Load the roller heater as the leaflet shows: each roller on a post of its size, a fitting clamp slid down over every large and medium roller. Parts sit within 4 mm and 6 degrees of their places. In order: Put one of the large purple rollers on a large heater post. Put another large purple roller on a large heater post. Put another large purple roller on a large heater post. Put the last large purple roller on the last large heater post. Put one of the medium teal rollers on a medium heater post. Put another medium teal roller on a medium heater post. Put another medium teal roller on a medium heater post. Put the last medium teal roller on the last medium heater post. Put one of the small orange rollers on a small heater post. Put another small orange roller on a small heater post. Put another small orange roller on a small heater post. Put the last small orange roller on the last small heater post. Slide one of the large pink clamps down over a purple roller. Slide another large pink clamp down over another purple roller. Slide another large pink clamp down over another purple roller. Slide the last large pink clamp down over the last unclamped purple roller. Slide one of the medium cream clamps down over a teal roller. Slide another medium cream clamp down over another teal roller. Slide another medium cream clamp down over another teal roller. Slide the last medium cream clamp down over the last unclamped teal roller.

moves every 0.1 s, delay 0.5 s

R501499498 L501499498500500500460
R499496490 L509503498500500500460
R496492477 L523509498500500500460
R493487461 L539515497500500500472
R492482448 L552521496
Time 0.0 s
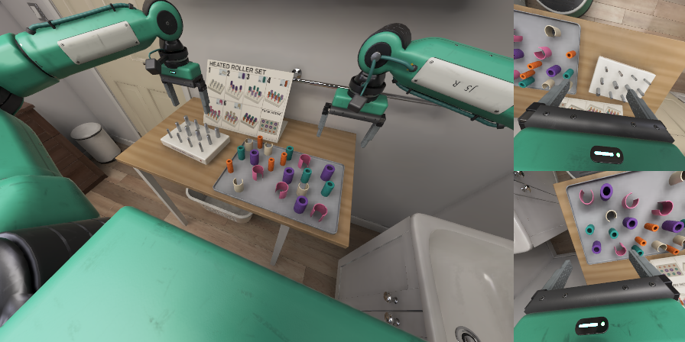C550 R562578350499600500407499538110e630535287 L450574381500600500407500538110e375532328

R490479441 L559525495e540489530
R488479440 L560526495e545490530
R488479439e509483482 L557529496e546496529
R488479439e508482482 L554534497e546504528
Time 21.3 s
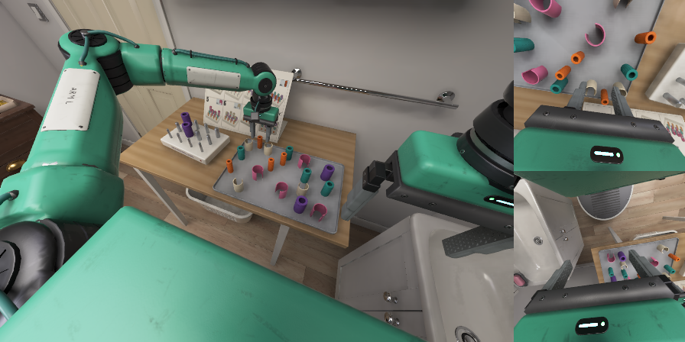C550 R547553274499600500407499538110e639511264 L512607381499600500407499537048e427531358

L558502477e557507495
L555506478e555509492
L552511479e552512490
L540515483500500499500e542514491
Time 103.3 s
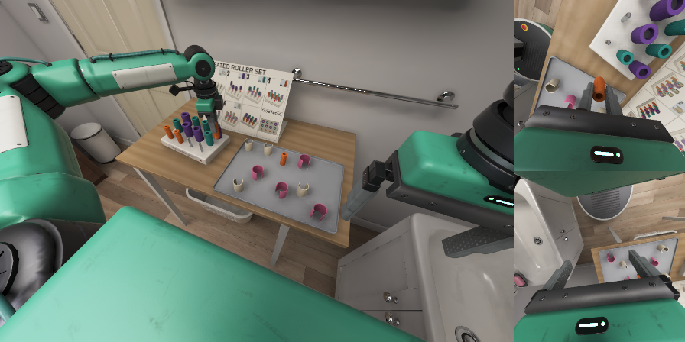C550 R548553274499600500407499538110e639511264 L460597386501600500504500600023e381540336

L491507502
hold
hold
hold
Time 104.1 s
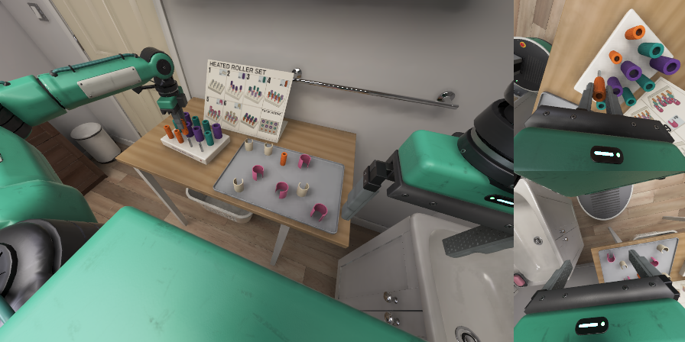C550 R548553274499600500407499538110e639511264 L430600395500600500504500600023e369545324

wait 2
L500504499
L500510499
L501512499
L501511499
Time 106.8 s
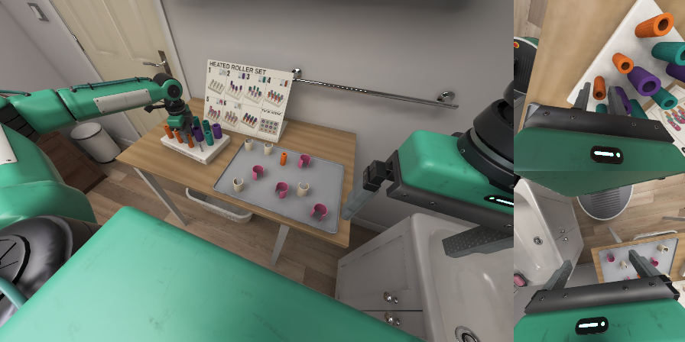C550 R548553274499600500407499538110e639511264 L430614395500600500504500600034e369548325

L561501488
L561501488
L561502487
L561502487e542494527
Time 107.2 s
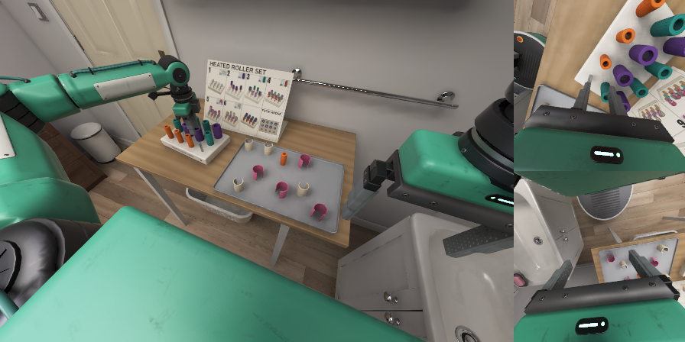C550 R548553274499600500407499538110e640511264 L444605393500600500504500600034e373545329

L561502488e547492526
L560502488e549495524
L561502487e549497521
L560502488e552499519
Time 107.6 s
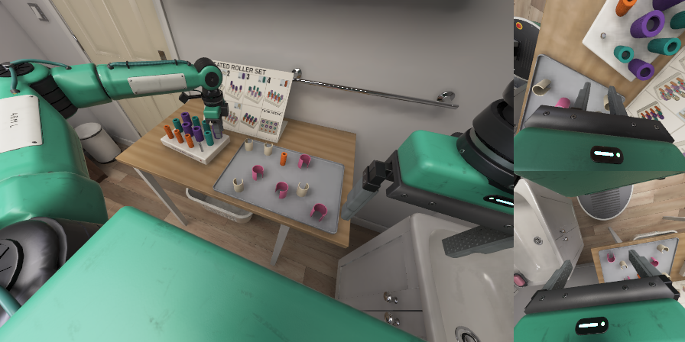C550 R548553274499600500407499538110e639511264 L473606387499600500504500600034e391540344

L560503488e553499516
L557508488e553503513
L553515489e550507510
L541519492
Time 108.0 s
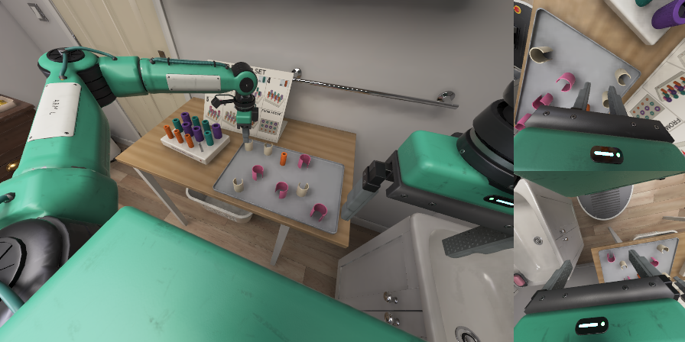C550 R547553274499600500407499538110e639511264 L495607383499600500504500600034e406538352

L523520495
L508515498500500499500
L501507499
hold
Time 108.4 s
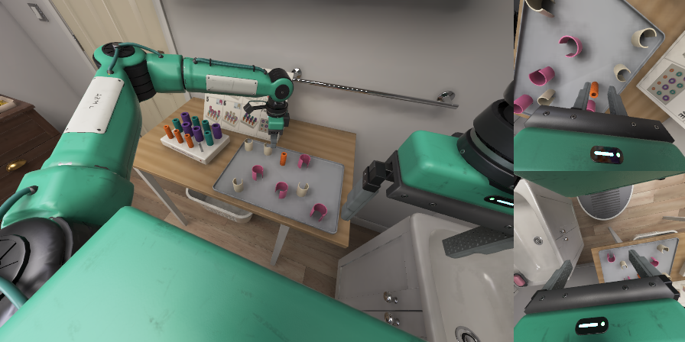C550 R547553274499600500407499538110e639511264 L520610379499600500504500600034e429537359

hold
hold
hold
L499499499
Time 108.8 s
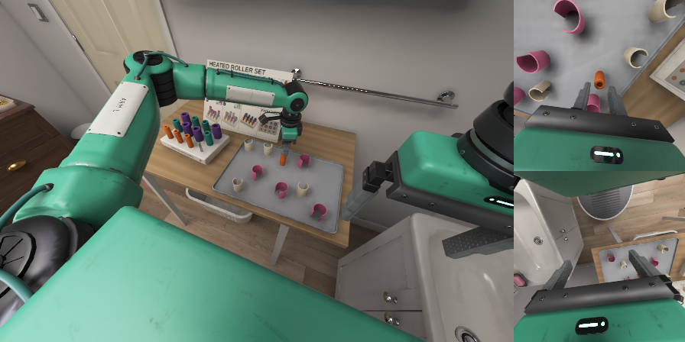C550 R547553274499600500407499538110e639511264 L530618377500600500504500600034e440542361

L498499499
hold
hold
hold
L500510500
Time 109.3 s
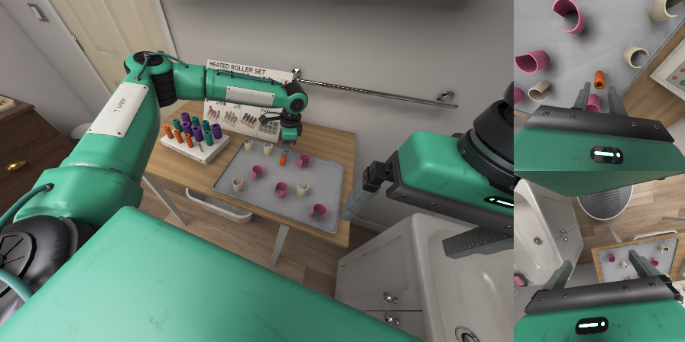C550 R547553274499600500407499538110e639511264 L530618377500600500504500600034e440542361

L500520500
L499524500
L499519500
L500511499e503503500
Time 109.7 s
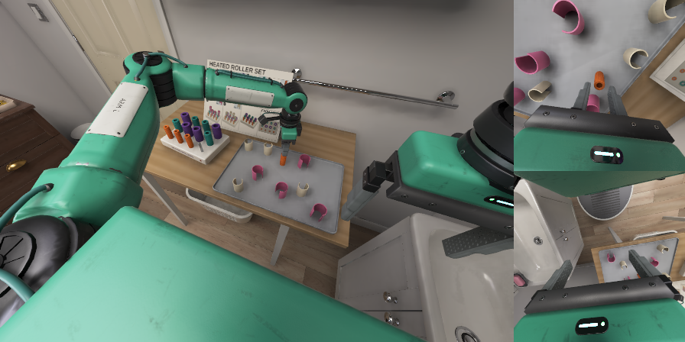C550 R547553274499600500407499538110e639511264 L529618377500600500504500600034e440542361

L500503499e502500500
hold
L499499499
L499500499500500500485
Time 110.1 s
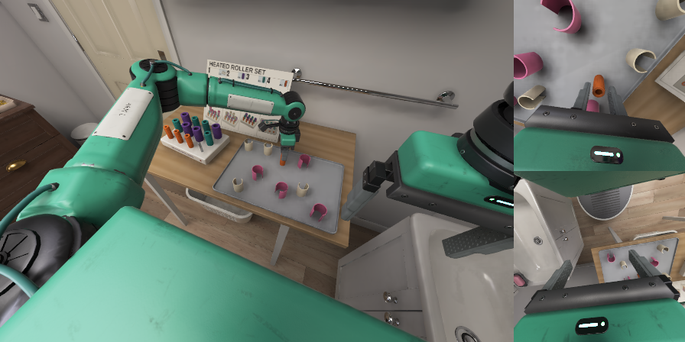C550 R547553274499600500407499538110e639511264 L529626377500600500504500600034e441546362

hold
hold
hold
L500497499
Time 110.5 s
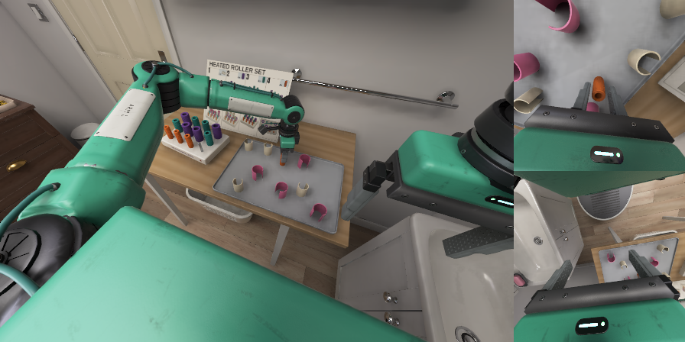C550 R547553274499600500407499538110e639511264 L529628378500600500504500600034e441547362

L500488499500500500495
L500478499
L499467499
L498460499e497481498
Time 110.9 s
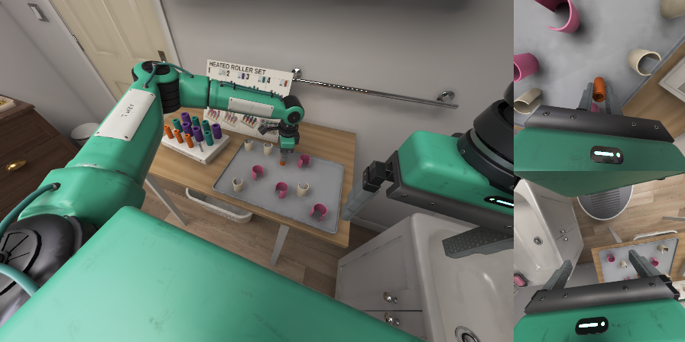C550 R547553274499600500407499538110e639511264 L529628377500600500504500600023e441547362

L490453500e490476496
L480452501e479476494
L462462503
L447475505
